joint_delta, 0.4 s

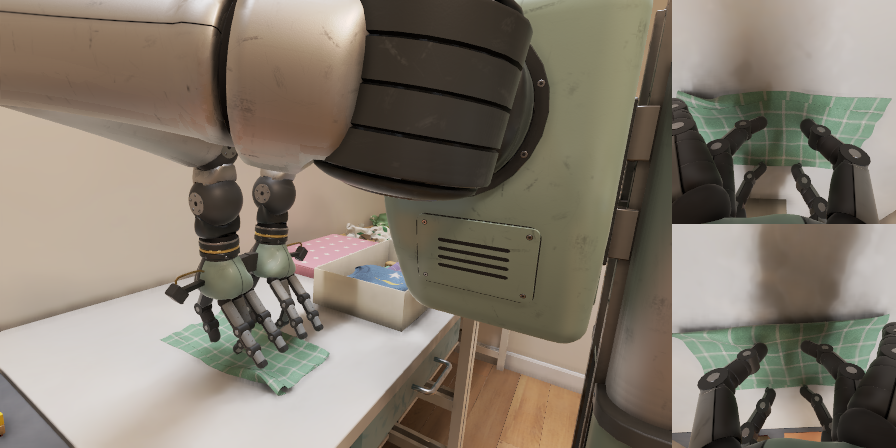R joints 111 13 -122 114 -52 8 8, 433 -19 38, -1 8 -100, -100 -1 1, 38, tips 0 -29 145, 23 103 129, 0 27 146, -23 102 129. L joints 98 27 -107 118 -70 0 0, 433 72 38, 1 -8 -100, 100 1 1, 38, tips 0 28 145, 23 -102 129, 0 -27 146, -23 -102 129. Torso joints 649. Base. Camera -20 453 352, 54 -82 -19, -83 -55 5

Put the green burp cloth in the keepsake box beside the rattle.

R489488481488518490492501t500500500i500500501m500500500r500500501 L485497490493509483493501t500500500i500500500m500500500r500500500 B500500500
